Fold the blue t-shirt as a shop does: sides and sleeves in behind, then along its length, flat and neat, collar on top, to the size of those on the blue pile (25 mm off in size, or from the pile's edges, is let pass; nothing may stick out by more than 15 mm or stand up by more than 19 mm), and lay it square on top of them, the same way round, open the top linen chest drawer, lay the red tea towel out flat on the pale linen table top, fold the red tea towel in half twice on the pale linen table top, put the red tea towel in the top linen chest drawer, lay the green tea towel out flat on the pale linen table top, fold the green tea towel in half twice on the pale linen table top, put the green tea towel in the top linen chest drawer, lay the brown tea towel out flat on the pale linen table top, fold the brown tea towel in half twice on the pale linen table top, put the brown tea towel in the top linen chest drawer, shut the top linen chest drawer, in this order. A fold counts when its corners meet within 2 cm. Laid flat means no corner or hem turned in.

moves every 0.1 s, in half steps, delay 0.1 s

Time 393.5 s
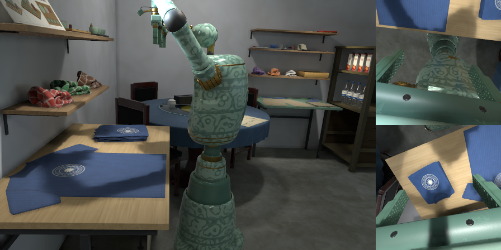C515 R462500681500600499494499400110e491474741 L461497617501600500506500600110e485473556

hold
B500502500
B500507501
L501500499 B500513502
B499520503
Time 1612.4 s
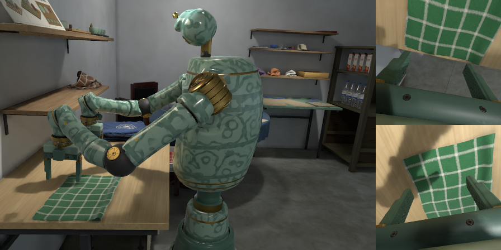C515 R396620542496600500600504502090e451575590 L398620476496600500600504502089e457579435

R515566478501500496500 L513566521500500494500
R509558484500500497500 L510560515501500496500
R507556493500500497500 L507556510500500497500
R504552496 L504550504
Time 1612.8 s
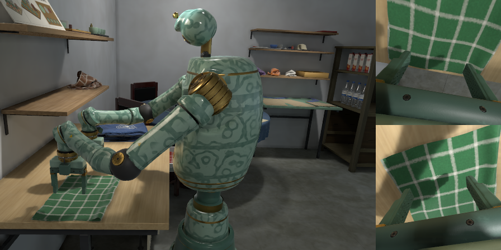C515 R399633538499600500600501502090e454580585 L400634480500600500600500502089e460583439

R501548499 L503548500
R500540500 L500540500
R500534500 L500534500
R500526500 L500526500
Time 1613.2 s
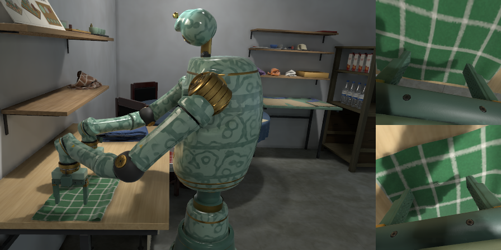C515 R399643538500600500600500502090e455582583 L400643480500600500600500502089e461585441

R503520500 L501520499
R500514500 L503514500
R500512500 L501512501
R500508500 L500508500
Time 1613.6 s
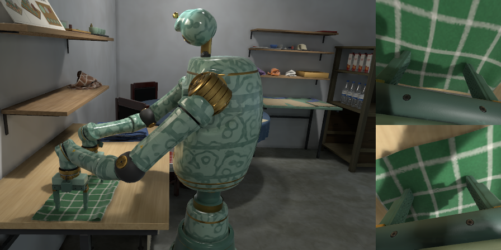C515 R399648538500600500600500502090e456583582 L401648480500600500600500502089e461586442

R501506499 L500506500
R501502499
hold
hold
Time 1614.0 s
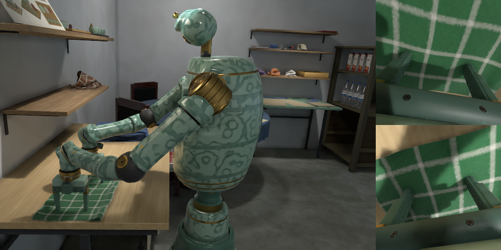C515 R399649537500600500600500502090e456583581 L401649480500600500600500502089e461586442

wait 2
Le494492492
L500500500e488484486
R499502501500498500500 L503502500500498500500e490486485
R497502503500494500500 L509502503500494500500
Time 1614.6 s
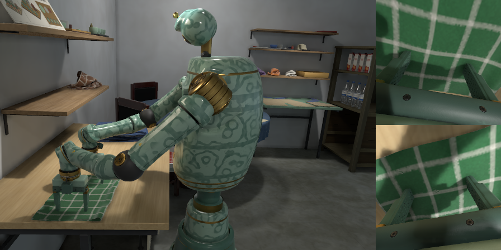C515 R399649537500600500600500503090e456583581 L401649480500600499600500502089e460583440

R494504506499490501500 L514504505501490499500
R493504507499488501500 L519504507501488499500
R492504509500488500500 L521504507500486500500
R490504507501486501500 L523504508500486500500
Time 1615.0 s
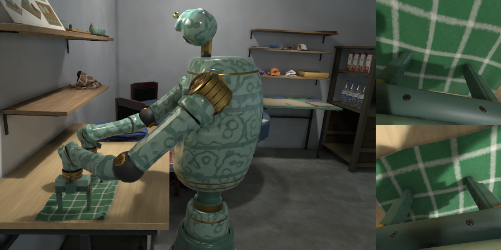C515 R398649538501600500599499510090e455582581 L404649481500600500599500511089e461585439

R490504507500484503500 L523504511500486500500
R490504507500482503500 L524504512500484500500
R489504509501482501500 L526504513500482500500
R489504509501482501500 L526504513500482500500
